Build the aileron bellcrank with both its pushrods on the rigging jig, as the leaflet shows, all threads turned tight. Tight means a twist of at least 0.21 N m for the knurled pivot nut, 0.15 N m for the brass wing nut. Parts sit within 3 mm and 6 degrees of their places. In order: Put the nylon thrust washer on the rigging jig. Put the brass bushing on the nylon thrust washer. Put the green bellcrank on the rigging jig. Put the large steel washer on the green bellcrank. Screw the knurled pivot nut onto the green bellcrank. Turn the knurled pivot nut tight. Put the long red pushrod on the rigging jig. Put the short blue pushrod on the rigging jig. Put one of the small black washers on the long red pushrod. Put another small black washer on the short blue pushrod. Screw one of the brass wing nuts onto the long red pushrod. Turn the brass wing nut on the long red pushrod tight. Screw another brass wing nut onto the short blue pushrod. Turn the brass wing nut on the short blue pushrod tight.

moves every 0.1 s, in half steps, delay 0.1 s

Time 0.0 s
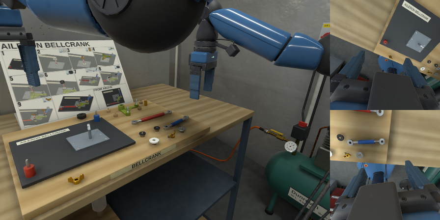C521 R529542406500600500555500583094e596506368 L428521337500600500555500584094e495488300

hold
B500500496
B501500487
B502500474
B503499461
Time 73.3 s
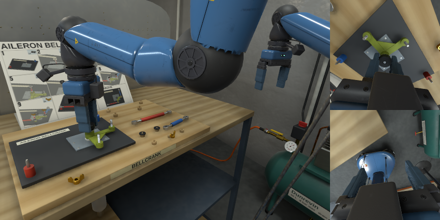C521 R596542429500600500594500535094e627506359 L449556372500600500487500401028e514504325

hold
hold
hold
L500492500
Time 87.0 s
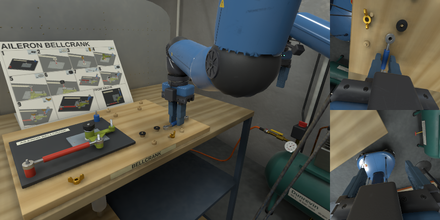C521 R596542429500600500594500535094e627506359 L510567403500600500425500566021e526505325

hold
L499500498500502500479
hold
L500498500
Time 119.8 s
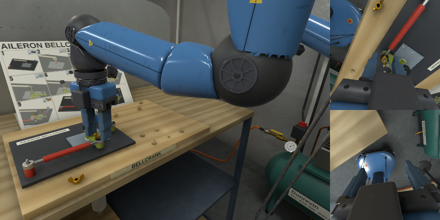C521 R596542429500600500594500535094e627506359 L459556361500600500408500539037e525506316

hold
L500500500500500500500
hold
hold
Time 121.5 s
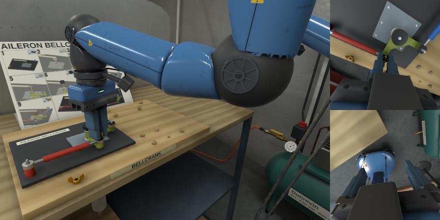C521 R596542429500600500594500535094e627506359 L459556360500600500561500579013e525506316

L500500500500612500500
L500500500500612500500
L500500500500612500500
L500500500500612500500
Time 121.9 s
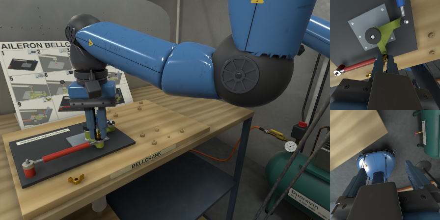C521 R596542429500600500594500535094e627506359 L459556360500600500600500506013e526506316

L500500500500612500500
L500500500500612500500
L500500500500610500500
L500500500500610500500
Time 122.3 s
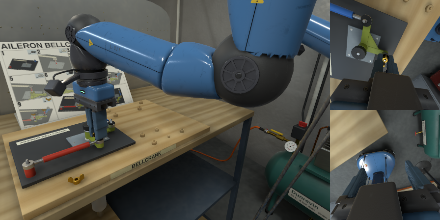C521 R596542429500600500594500535094e627506359 L459556361500600500570500428013e526506316

L500500500500612500500
L500500500500612500500
L500500500500604500500
L500500500500564500500
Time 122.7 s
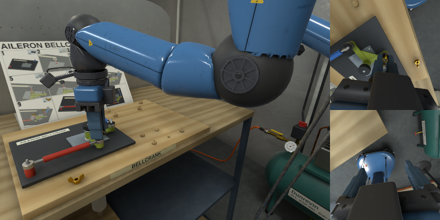C521 R596542429500600500594500535094e627506359 L459556361500600500492500400013e525506316

hold
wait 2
L502500499500500500524
hold
L500500500
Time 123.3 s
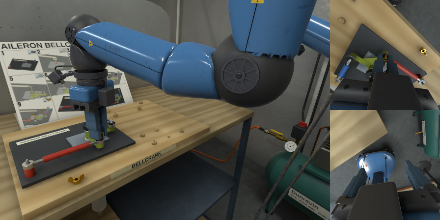C521 R596542429500600500594500535094e627506359 L459556360500600500464500407013e526506316

hold
hold
hold
hold
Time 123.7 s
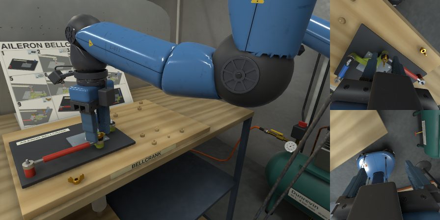C521 R596542429500600500594500535094e627506359 L459556361500600500464500407037e526506316

hold
L500500500500474500500
L500500500500426500500
L500500500500394500500
L500498500500384500500
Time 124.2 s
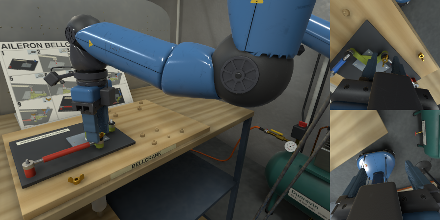C521 R596542429500600500594500535094e627506359 L459556361500600500490500401037e525506316

L502498499500384500500
L500500500500382500500
L500500500500382500500
L500500500500384500500
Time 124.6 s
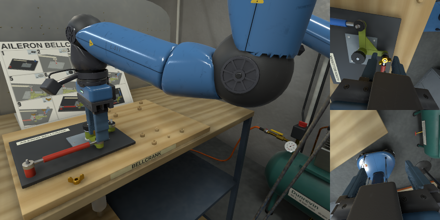C521 R596542429500600500594500535094e627506359 L459556361500600500571500430037e526506316

L502500499502384499500
L500500500502382499500
L500500500500382500500
L500498500500384500500
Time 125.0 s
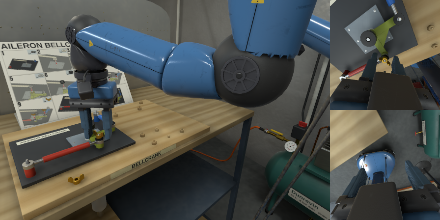C521 R596542429500600500594500535094e627506359 L459556361500600500599500512037e526506316

L500500500500384500500
L500500500500384500500
L500500500502384499500
L499498498502382499500
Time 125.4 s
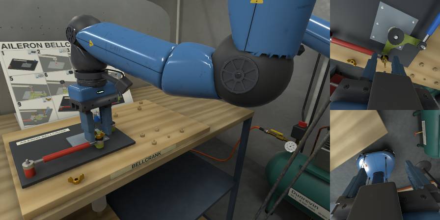C521 R596542429500600500594500535094e627506359 L459556361499600500553500585037e525506316

L501498497500382500500
L500500500500384500500
L501500502500384500500
L500500500500384500500
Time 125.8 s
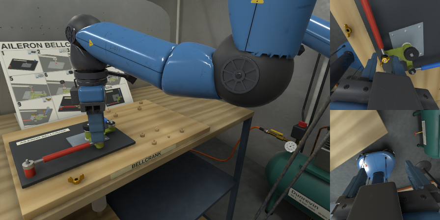C521 R596542429500600500594500535094e627506359 L459556360500600500466500594037e526506316

L500500500500384500500
L500500500502382499500
L500498500502382499500
L502498499500384500500
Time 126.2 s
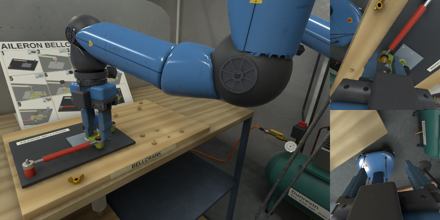C521 R596542429500600500594500535094e627506359 L459556361500600500405500532037e525506316

L500500500500384500500
L500500500500384500500
L500500500500410500463
L500500500500458500500
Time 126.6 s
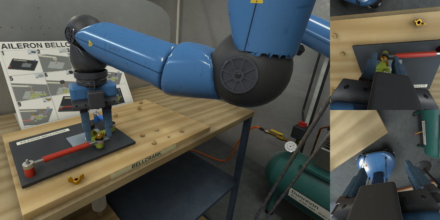C521 R596542429500600500594500535094e627506359 L459556361500600500416500446037e525506316

L500500500500490500500
hold
hold
hold
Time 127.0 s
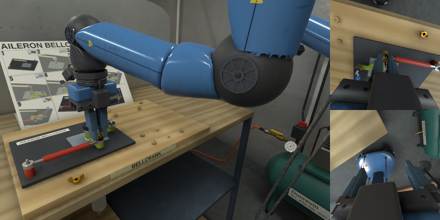C521 R596542429500600500594500535094e627506359 L459556361500600500428500431013e525506316

L500498500500528500500
L500500500500574500500
L502500499500606500500
L502500499500616500500
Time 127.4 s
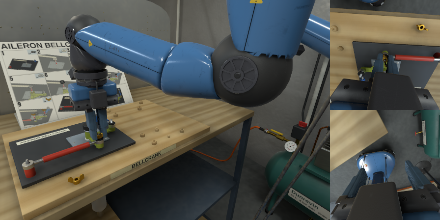C521 R596542429500600500594500535094e627506359 L459556361500600500412500452013e525506316

L500500500500618500500
L500500500500618500500
L500500500500616500500
L500500500500616500500
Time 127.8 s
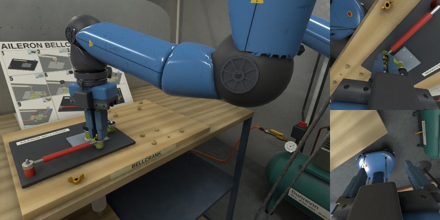C521 R596542429500600500594500535094e627506359 L459556361500600500408500539013e525506316

L500500500500616500500
L500500500500618500500
L500500500500618500500
L500500500500618500500
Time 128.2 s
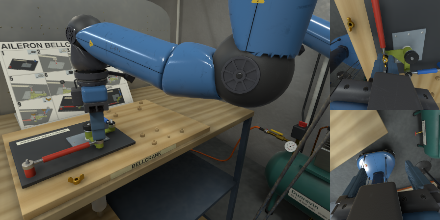C521 R596542429500600500594500535094e627506359 L459556360500600500473500596013e526506316

L500500500499616498500
L499500503499616498500
L499500503500616500500
L500500500501618502500
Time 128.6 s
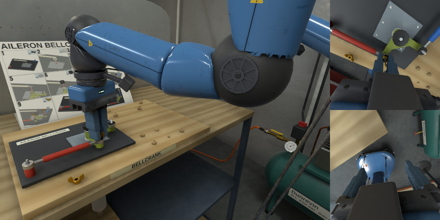C521 R596542429500600500594500535094e627506359 L459556360500600500558500581013e525506316

L500500500500618500500
L500500500500618500500
L500500500500616500500
L500500500500616500500
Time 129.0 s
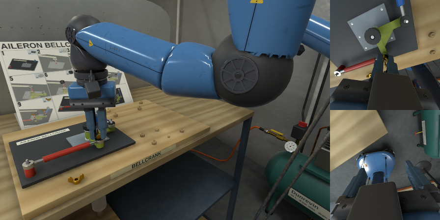C521 R596542429500600500594500535094e627506359 L459556360500600500600500504013e526506316

L501500502500618500500
L501500502500616500500
L500500500500616500500
L500500500499618498500
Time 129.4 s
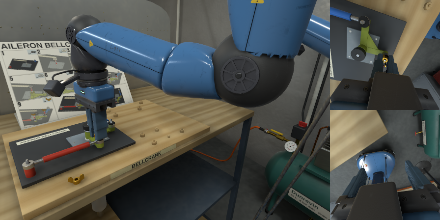C521 R596542429500600500594500535094e627506359 L459556361499600500566500425013e526506316

L500500500499618498500
L500500500500616500500
L502500499500590500500
L502500499500542500500
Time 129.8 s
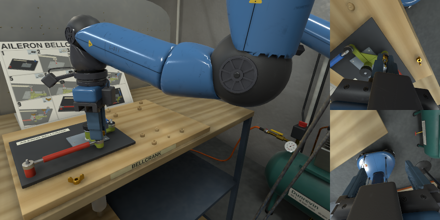C521 R596542429500600500594500535094e627506359 L459557361500600500482500402013e525506316

L500500500500510500500
hold
hold
L500500500500500500524
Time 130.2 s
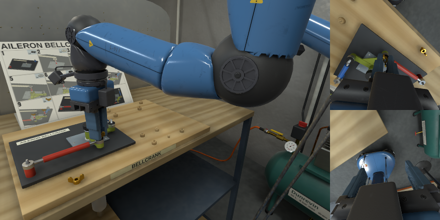C521 R596542429500600500594500535094e627506359 L459557361500600500464500407013e525506316

hold
hold
hold
hold
hold
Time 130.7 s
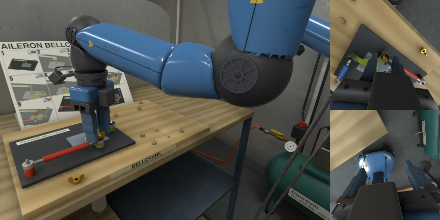C521 R596542429500600500594500535094e627506359 L459557361500600500464500407037e525506316

L500498500500474500500
L500498500500426500500
L500500500500394500500
L500500500500384500500
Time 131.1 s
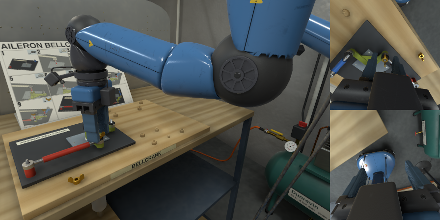C521 R596542429500600500594500535094e627506359 L459556361500600500490500401037e525506316

L500500500500382500500
L500500500500384500500
L500500500500384500500
L502498499500382500500
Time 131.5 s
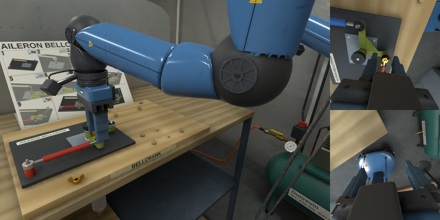C521 R596542429500600500594500535094e627506359 L459557361500600500571500430037e525506316

L502498499500382500500
L500500500500384500500
L499500498500384500500
L499500498500384500500
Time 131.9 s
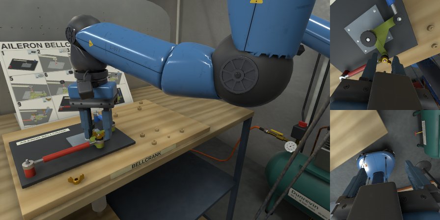C521 R596542429500600500594500535094e627506359 L459556361500600500599500512037e525506316

L500500500500384500500
L500500500500382500500
L500500500500382500500
L500500500500384500500
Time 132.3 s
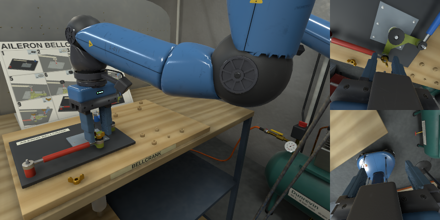C521 R596542429500600500594500535094e627506359 L459557361500600500552500585037e525506316

L500498500500384500500
L500498500500384500500
L500500500500382500500
L502500499500382500500
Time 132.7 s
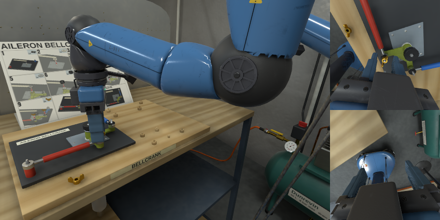C521 R596542429500600500594500535094e627506359 L459556361500600500466500594037e525506316

L500500500501384502500
L500500500501384502500
L500500500500384500500
L500500500500384500500
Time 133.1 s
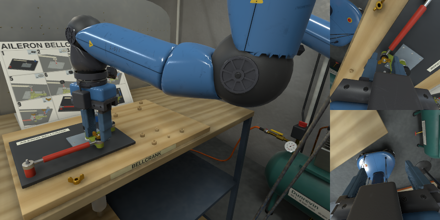C521 R596542429500600500594500535094e627506359 L459557361500600500405500532037e525506316

L500498500500384500500
L502498499500382500500
L500500500500410500463
L500500500500458500500
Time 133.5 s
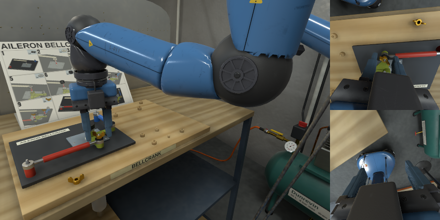C521 R596542429500600500594500535094e627506359 L459556361500600500416500446037e525506316

hold
hold
hold
hold
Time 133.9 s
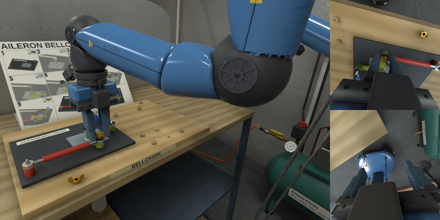C521 R596542429500600500594500535094e627506359 L459556361500600500427500431020e525506316

hold
hold
L500500500500526500500
L500500500500574500500
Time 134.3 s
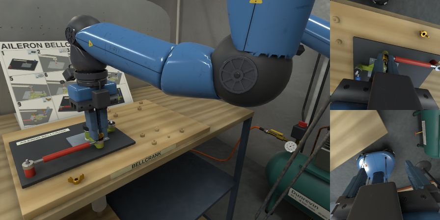C521 R596542429500600500594500535094e627506359 L459557361500600500425500433013e525506316

L502500499500606500500
L502500499500614500500
L500500500500616500500
L500500500502618499500
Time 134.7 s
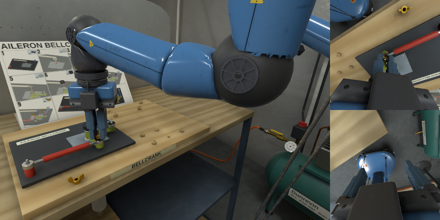C521 R596542429500600500594500535094e627506359 L459557361499600500400499506013e526506316

L500500500501618497500
L500500500500616500500
L500500500500616500500
L500500500500618500500
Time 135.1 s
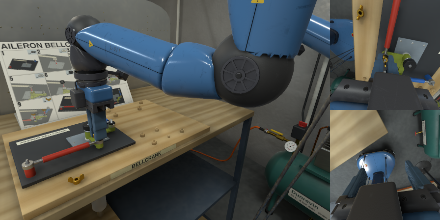C521 R596542429500600500594500535094e627506359 L459557360500600500443499582013e526506316

L500500500500618500500
L500500500500616500500
L501500502500616500500
L501500502500618500500
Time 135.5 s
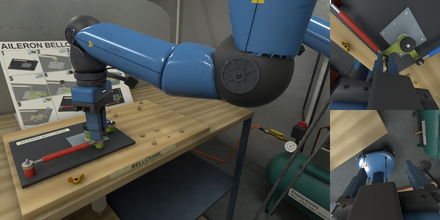C521 R596542429500600500594500535094e627506359 L459557360500600500528500596013e526506316

L500500500500618500500
L498500501500616500500
L500500500500616500500
L500500500500616500500
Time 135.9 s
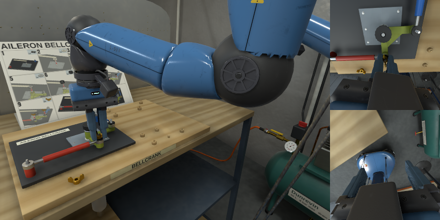C521 R596542429500600500594500535094e627506359 L459557360500600500593500538013e525506316

L500500500500618500500
L501500502500618500500
L501500502500616500500
L500500500500616500500
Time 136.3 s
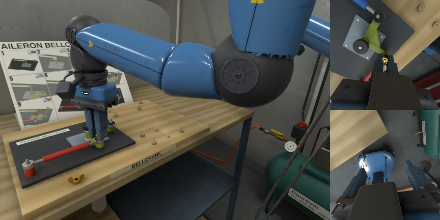C521 R596542429500600500594500535094e627506359 L459557361500600500587500451013e526506316

L500500500500618500500
L500500500500618500500
L500500500500616500500
L500500500500616500500
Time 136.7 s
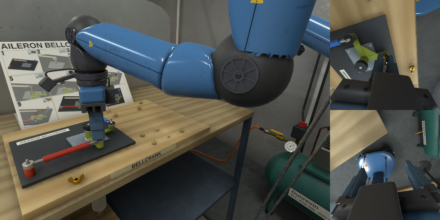C521 R596542429500600500594500535094e627506359 L459557361500600500516500401013e526506316

L502500499500590500500
L502500499500542500500
hold
hold
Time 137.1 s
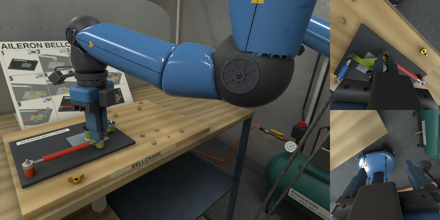C521 R596542429500600500594500535094e627506359 L459557361500600500464500407013e526506316

L500500500499500498524
hold
L500500500500500500500
hold
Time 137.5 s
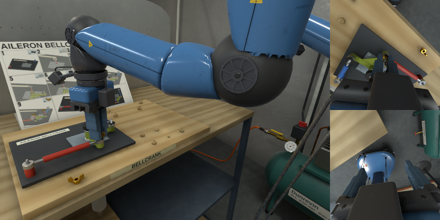C521 R596542429500600500594500535094e627506359 L459557361500600500464500407013e525506316

hold
hold
L500500500500494500500
L500500500500458500500
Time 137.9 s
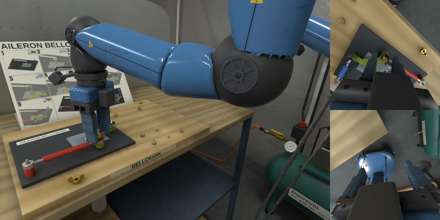C521 R596542429500600500594500535094e627506359 L459557361500600500465500406037e525506316

L500498500500418500500
L500498500500404500500
L500500500500400500500
L500500500500400500500
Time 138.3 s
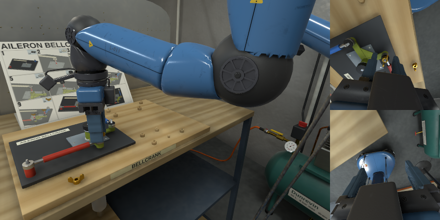C521 R596542429500600500594500535094e627506359 L459557361500600500524500403037e525506316

L500500500500400500500
L500500500500400500500
L501500497500400500500
L501500497500400500500
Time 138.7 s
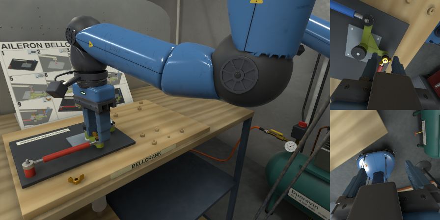C521 R596542429500600500594500535094e627506359 L459557361500600500585500447037e525506316

L500498500500400500500
L500498500500400500500
L500500500500400500500
L500500500500400500500
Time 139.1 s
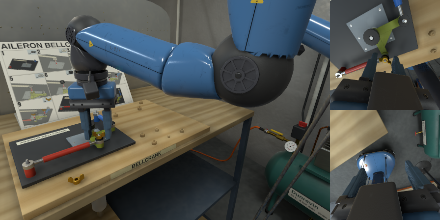C521 R596542429500600500594500535094e627506359 L459557360500600500598500522037e526506316

L500500500500408500463
L500500500500442500500
hold
hold
